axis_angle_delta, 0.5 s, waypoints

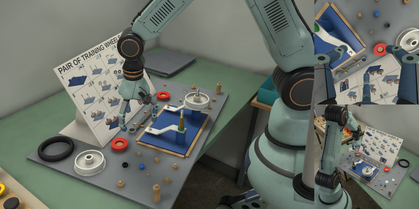R 408 137 124, 0 0 -100, 92 39 0, 101, tips 0 -59 147, 51 29 147, -51 29 147. Base. Camera 35 789 644, 35 -77 -53, -91 -42 0

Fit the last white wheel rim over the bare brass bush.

position: 9.1 14.8 -5.3; rotation: 0.03 -0.03 1.00 4.5; thumb: 0.0 0.0 0.0; index: 0.0 0.0 0.0; middle: 0.0 0.0 0.0
base: 0.0 0.0 0.0
